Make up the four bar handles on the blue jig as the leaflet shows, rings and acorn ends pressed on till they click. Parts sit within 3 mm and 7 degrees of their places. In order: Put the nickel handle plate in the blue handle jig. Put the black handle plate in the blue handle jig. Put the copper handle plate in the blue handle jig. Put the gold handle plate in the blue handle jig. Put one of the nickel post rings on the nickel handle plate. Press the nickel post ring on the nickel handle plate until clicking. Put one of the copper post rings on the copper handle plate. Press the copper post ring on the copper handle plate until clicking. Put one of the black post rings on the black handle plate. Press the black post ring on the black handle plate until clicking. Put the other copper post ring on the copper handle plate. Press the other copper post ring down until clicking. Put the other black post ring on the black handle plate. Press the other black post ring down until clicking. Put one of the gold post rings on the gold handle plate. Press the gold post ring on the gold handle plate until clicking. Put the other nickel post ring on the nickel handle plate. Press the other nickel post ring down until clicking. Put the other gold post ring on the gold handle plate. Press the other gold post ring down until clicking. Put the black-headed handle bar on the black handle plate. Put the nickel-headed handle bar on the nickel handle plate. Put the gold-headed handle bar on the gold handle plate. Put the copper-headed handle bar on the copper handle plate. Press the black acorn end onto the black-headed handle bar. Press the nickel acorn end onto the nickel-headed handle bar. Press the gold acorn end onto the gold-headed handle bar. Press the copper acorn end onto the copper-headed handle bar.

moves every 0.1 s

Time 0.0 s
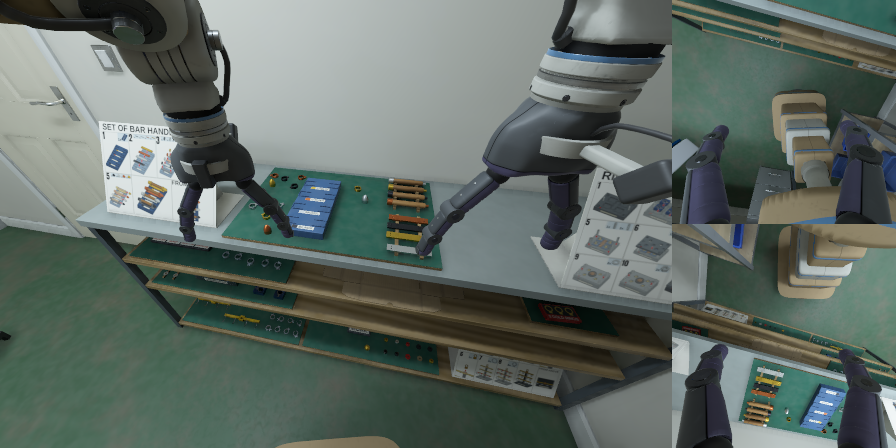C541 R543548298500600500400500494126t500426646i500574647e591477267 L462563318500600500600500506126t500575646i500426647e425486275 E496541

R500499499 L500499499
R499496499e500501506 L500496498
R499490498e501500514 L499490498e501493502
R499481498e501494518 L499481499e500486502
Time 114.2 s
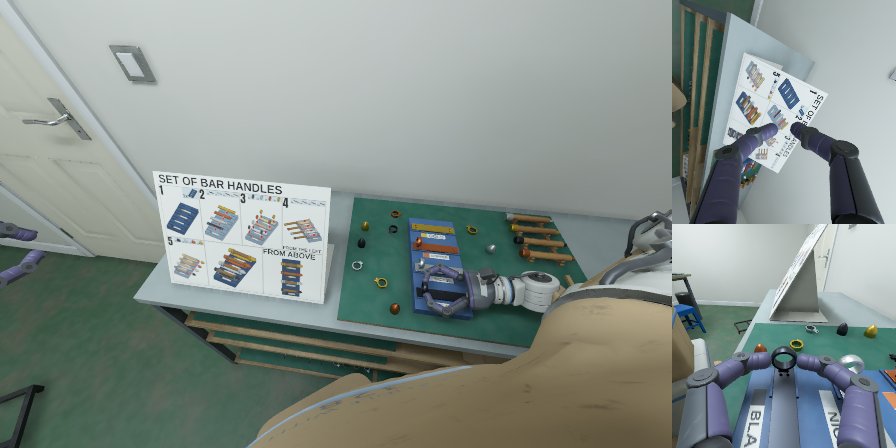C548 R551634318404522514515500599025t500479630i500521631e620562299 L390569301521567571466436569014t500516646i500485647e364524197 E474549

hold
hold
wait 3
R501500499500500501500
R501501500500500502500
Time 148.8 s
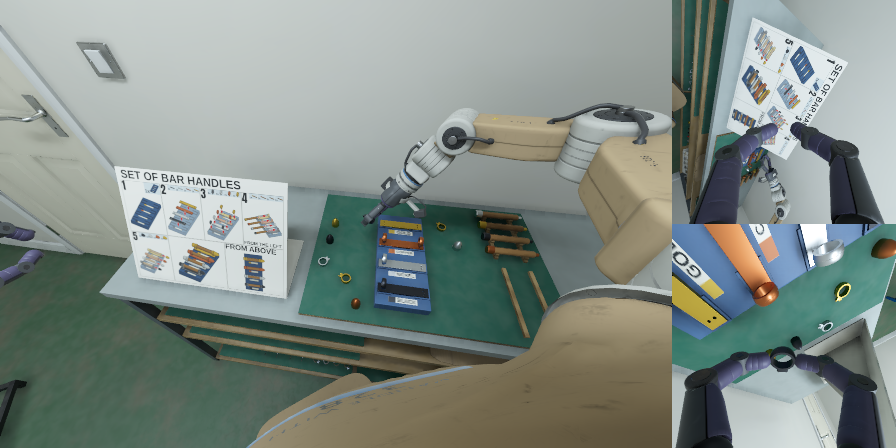C548 R522624363450587500444467424025t500478630i500519630e596545327 L390568300522567571466436569014t500516646i500485647e365523196 E474549

R519496473477538515500t500505498i500493497
R520499471475536516500i500492497
R520500471474535516500
R519500472473533516500t500506498i500491497
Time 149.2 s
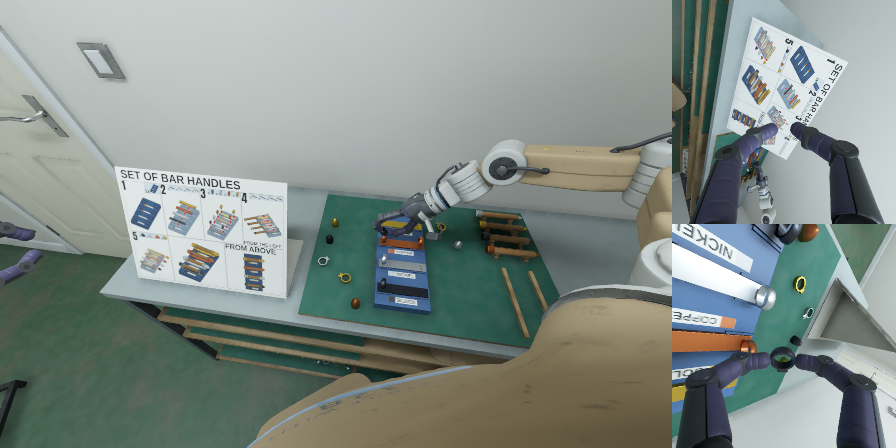C548 R530623351432573504427433484024t500478630i500519630e613548313 L390568301522567571466436569014t500516646i500485647e365523196 E474549

R519500472471532517500
R519501471469530517500
R519501471468528517500
R519501471468526518500
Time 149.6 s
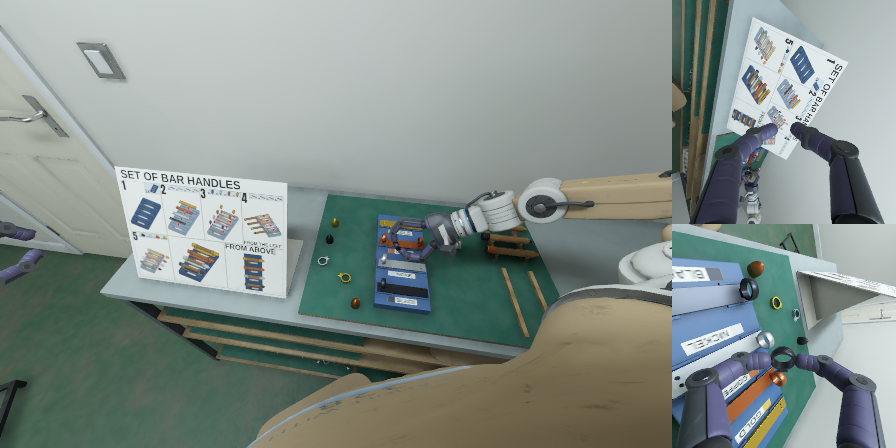C548 R538623340419558507450425544024t500479630i500519631e623545302 L390568301522567571466436569014t500516646i500485647e365523196 E474549

R520501471466526519500
R519501472465524519500
R518501472464521519500
R518502472464518519500
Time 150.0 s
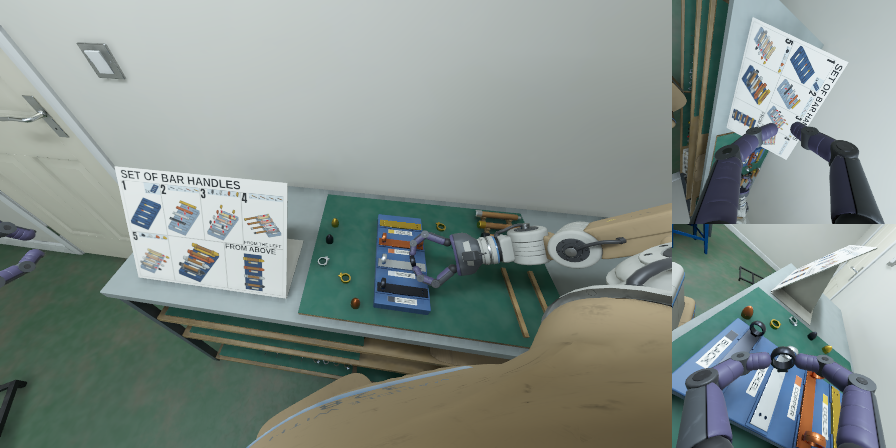C548 R545623329409540511490452587024t500479630i500519631e626543297 L390568301521567571466436569014t500516646i500485647e364523196 E474549

R517504473465516518500
R514507477469513516500
R511509482475510513500
R508513486482506510500
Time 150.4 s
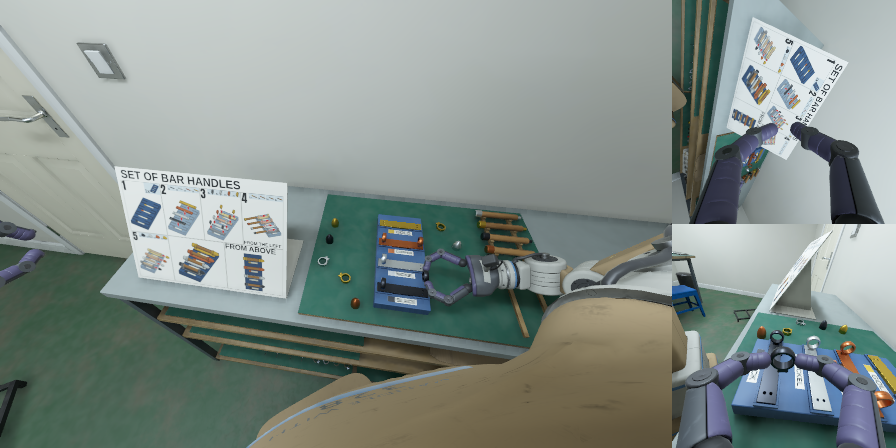C548 R551626320404526514512492599024t500479630i500519631e625550297 L390568301521567571466436569014t500516646i500485647e364523196 E474549

R506516488488504507500e490528504
R503518491
R501516495t500504498i500492496
R501511497t500503499i500495498
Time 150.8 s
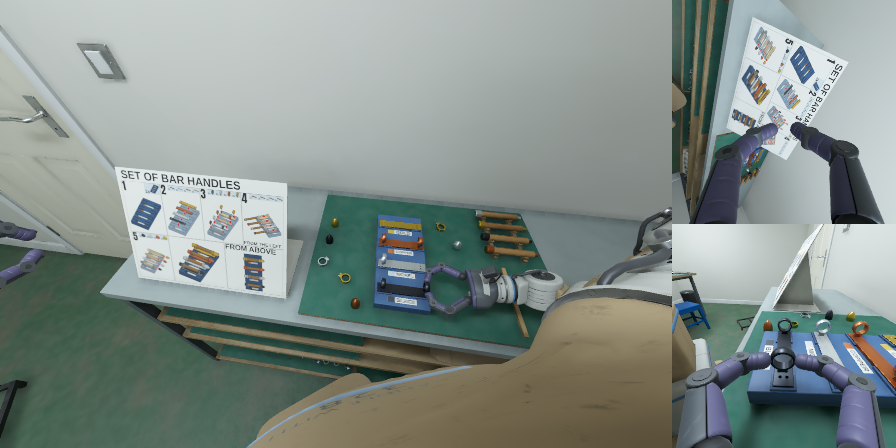C548 R552633317404523514514500599024t500478630i500519631e622560298 L390569301521567571466436569014t500516646i500485647e364523196 E474549

Rt500502499i500496498
hold
hold
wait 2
R499499500
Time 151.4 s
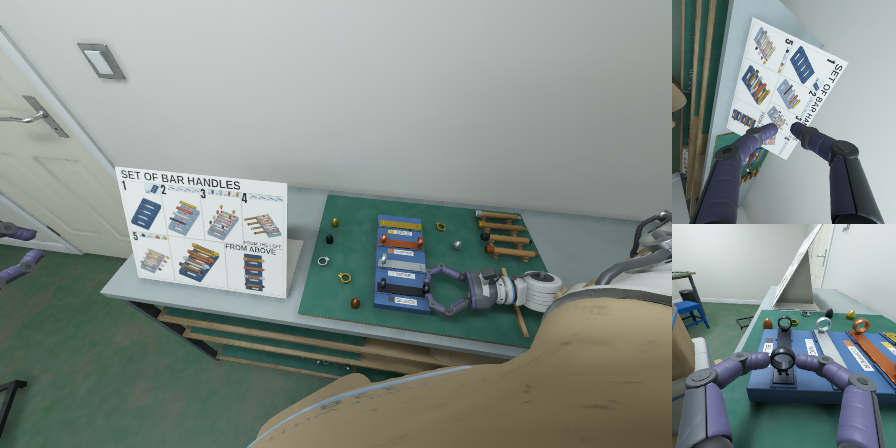C548 R552634318404523514515500599025t500478630i500519631e621561298 L390569301521567571466436569014t500516646i500485647e364523196 E474549

hold
hold
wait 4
R500499500499500501500
R501500500498501502500
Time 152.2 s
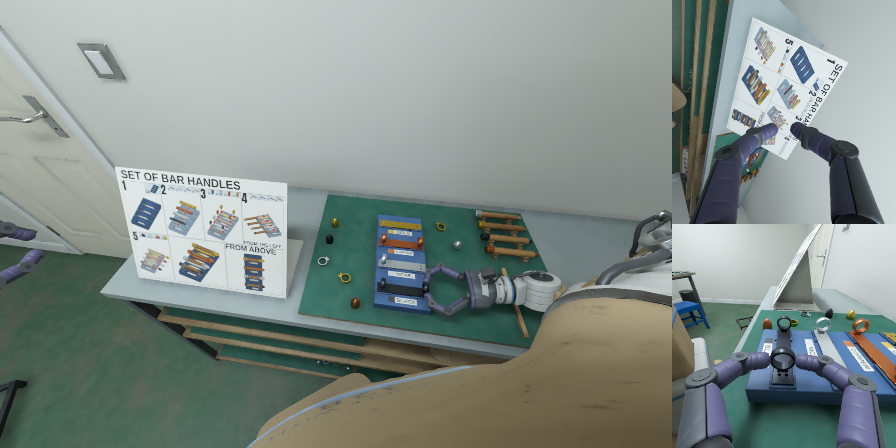C548 R552634318404522514515500599025t500478630i500519631e621561298 L390569301521567571466436569014t500516646i500485647e364523196 E474549

R501502500
R500502499
R500502499
R500502499
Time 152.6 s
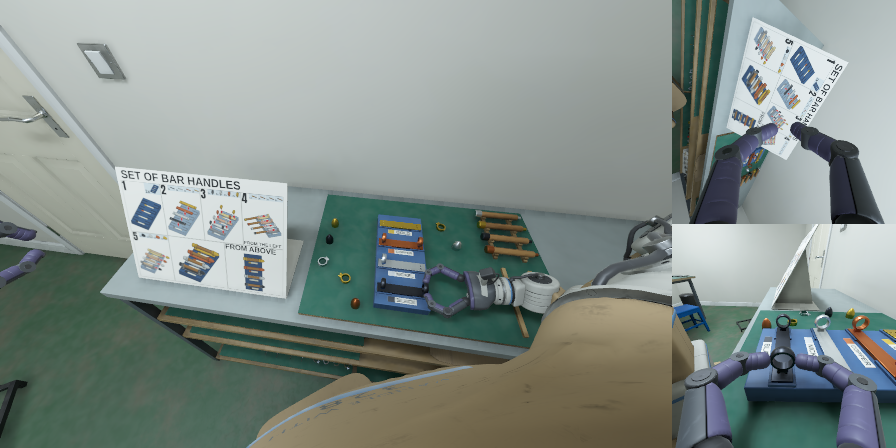C548 R552635318403521515515502599025t500478630i500519631e620564298 L390569301521567571466436569014t500516646i500485647e364523196 E474549

hold
hold
hold
Rt500502499i500498499
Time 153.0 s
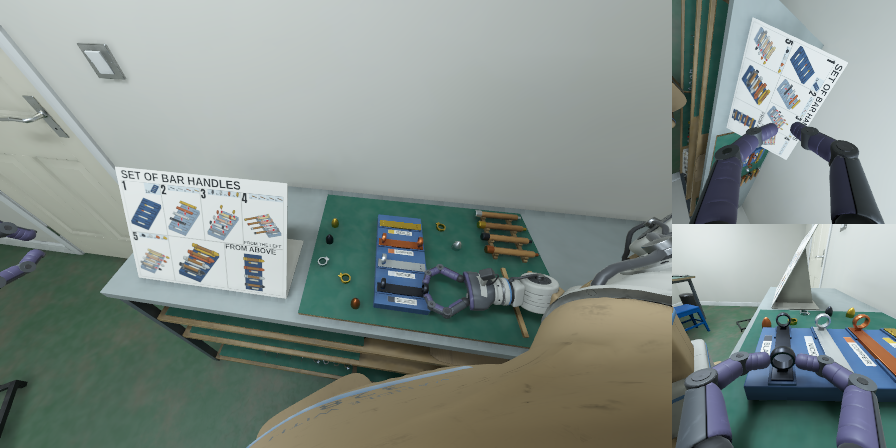C548 R552635318403521515515502599025t500478630i500519631e620564298 L390569301521567571466436569014t500516646i500485647e364523197 E474549

Rt500500499i500499500
Rt500498500i500502500
R500498499t500497500i500503500
R500493499
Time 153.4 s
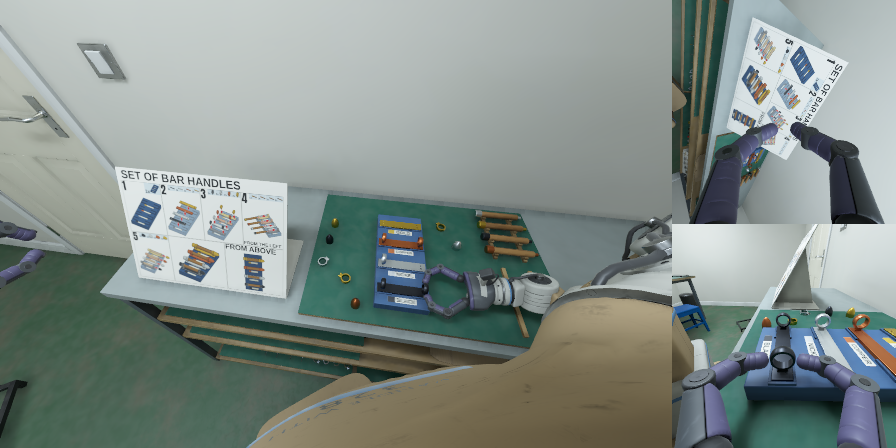C548 R552635318403522515515502599029t500475630i500521631e620564298 L390569301521567571466436569014t500516646i500485647e364523196 E474549

R500488499i500503500
R497486500501499500500t500501500
R495487500t500507500i500495500
R496490500501500500500
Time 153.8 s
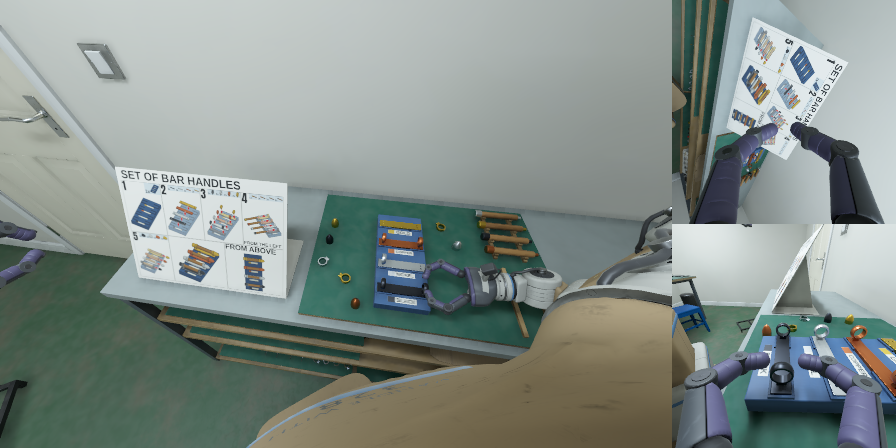C548 R551630318403522514515501599025t500479630i500521631e622559298 L390569301521567571466436569014t500516646i500485647e364523196 E474549

R499494499
Rt500502500i500495499
R500499499i500495500
R500500499t500502500i500495500
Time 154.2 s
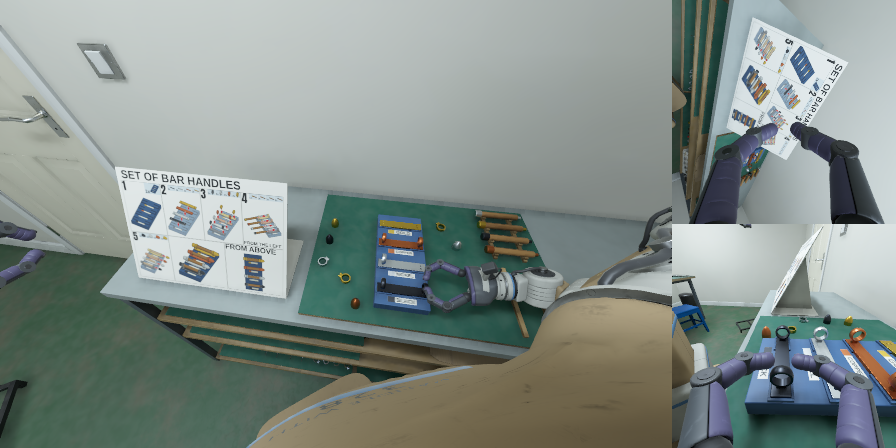C548 R551630319403522515515500599016t500482630i500515631e622558298 L390569301521567571466436569014t500516646i500485647e364523196 E474549

R500501499t500503500i500495500
R500501499t500504500i500495500
R500501499t500504500i500495500
R500502499t500504500i500495500
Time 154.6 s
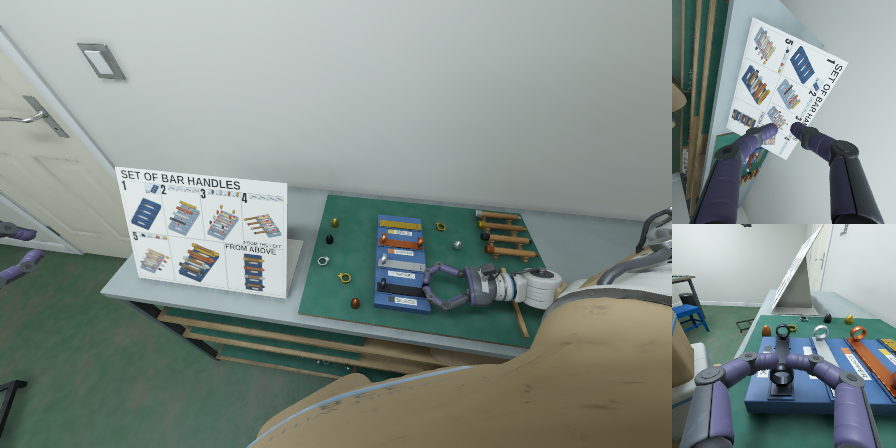C548 R551631318403521515515501599006t500487630i500509631e622559298 L390569301521567571466436569014t500516646i500485647e364523196 E474549

R501503499t500504500i500495500
R501504499t500499500i500499500
R501505499t500506496i500489493
R502505499t500513491i500480484
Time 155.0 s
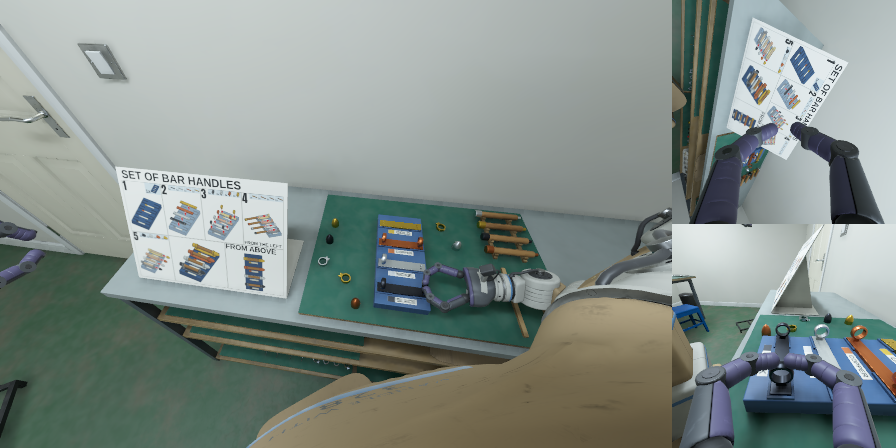C548 R551631319403521515515500599004t500487630i500507631e622560298 L390569301521567571466436569014t500516646i500485647e365524197 E474549

Rt500517487i500475478
R502504498t500516489i500477481
Rt500515491i500478484
Rt500514492i500479485
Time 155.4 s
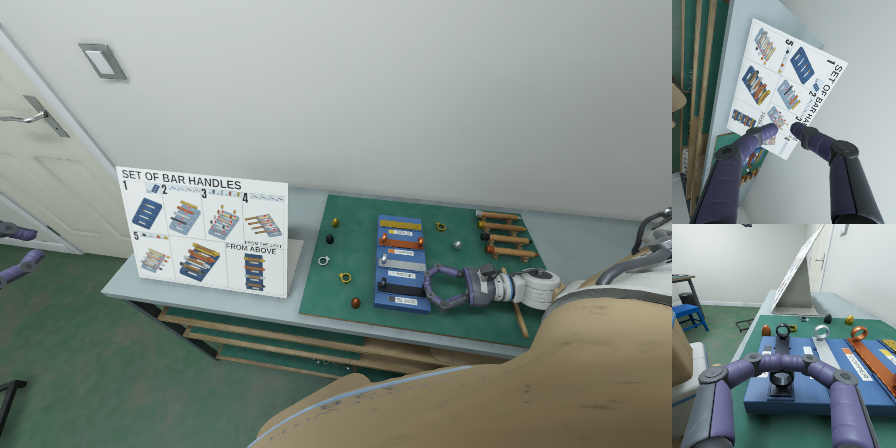C548 R551631319403521515515500599000t500492627i500503627e622560299 L390569301522567571466436569014t500516646i500485647e365524197 E474549

R502499499t500507496i500487491
R501494499t500495501i500505499
R501489499t500485503i500519503
R500486499t500495502i500511503
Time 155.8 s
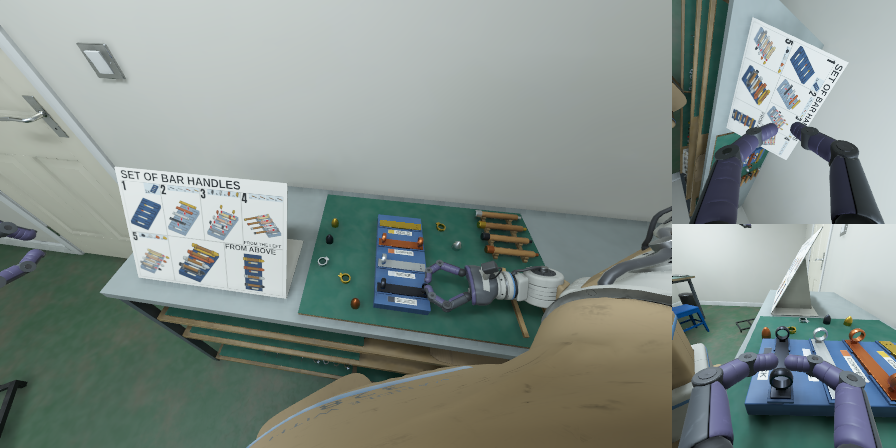C548 R551628319404522515515500599013t500483629i500512629e623557298 L390569301521567571466436570014t500516646i500485647e364523196 E474549

R498483499502499499500t500488502i500518503
R496480500505499497500i500511501
R492481502512497493500
R487486503518495489500
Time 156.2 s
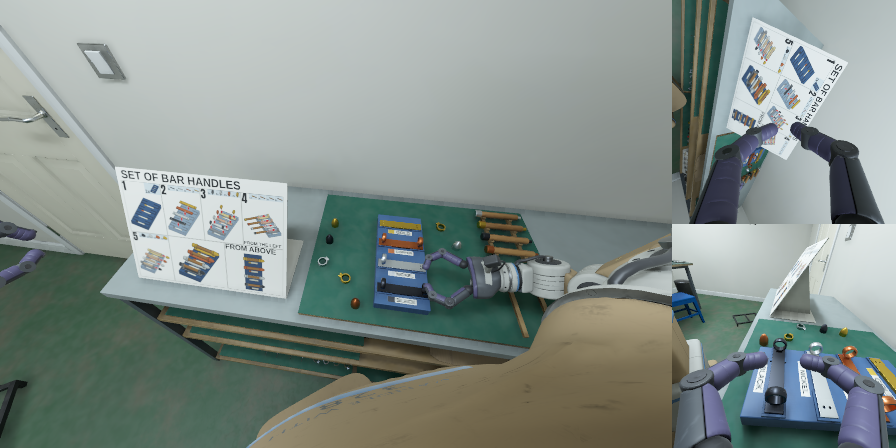C548 R548622319405527515512488598034t500474631i500525631e626548297 L390569301521567571466436569014t500516646i500485647e364523197 E474549

R480491505525492484500
R475493506530489479500
R471494507533486476500
R470496507534483475500
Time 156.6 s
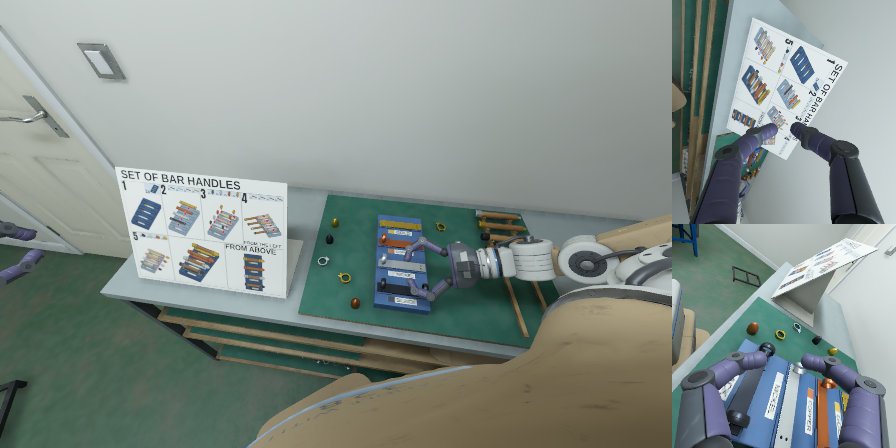C548 R537620322413547516487447584035t500474631i500526631e627540295 L390569301521567571466436569014t500516646i500485647e364523197 E474549

R469497508534480474500
R469497508532478474500
R468497508530475474500
R468498507528474474500
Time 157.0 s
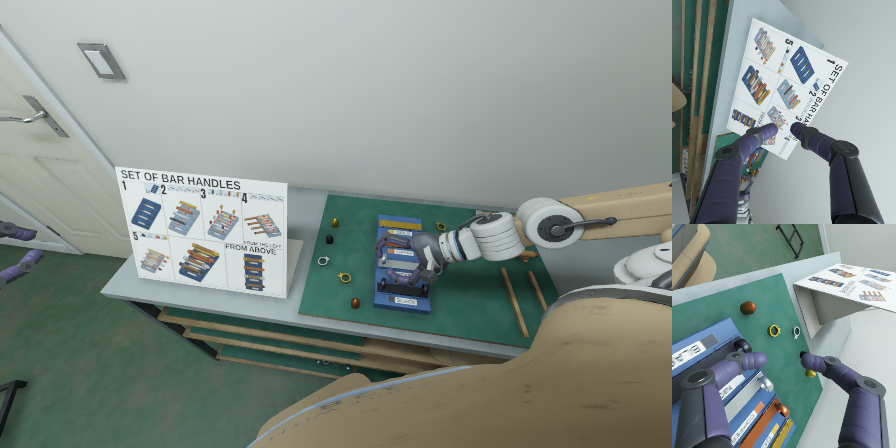C548 R524620326429568517442430542035t500474631i500526631e624544301 L390569301521567571466436569014t500516646i500485647e364523197 E474549

R468499508526472474500e462522544
R470501508524471474500
R472507509522469474500
R475514507519468474500
